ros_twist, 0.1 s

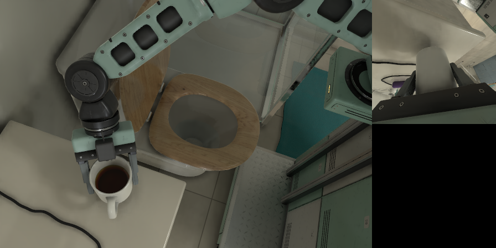R 711 294 916, -34 55 -76, -85 -53 0, 78. Camera 592 433 1548, 3 -45 -89, -94 -31 13

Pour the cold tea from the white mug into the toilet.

twist: {linear: {x: -0.019, y: -0.028, z: 0.024}, angular: {x: 0.00, y: 0.00, z: 0.00}}
gripper: {position: 0.068}
